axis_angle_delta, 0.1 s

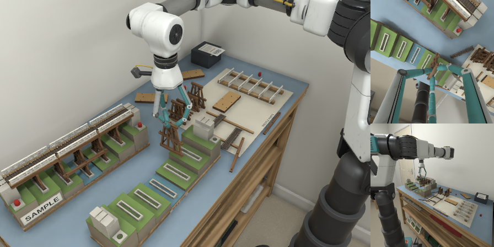R 482 -216 212, -1 0 -100, -67 -74 1, 18, tips 0 -6 199, 18 10 199, -17 10 199. Base. Camera 500 481 817, -7 -75 -66, -100 9 0

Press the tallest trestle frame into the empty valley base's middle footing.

position: 1.3 5.3 -3.0; rotation: 0.67 -0.73 0.14 0.4; gripper: 0.3; thumb: 0.0 1.1 -0.4; index: -0.4 -0.9 -0.2; middle: 0.4 -0.9 -0.2
base: 0.0 0.0 0.0
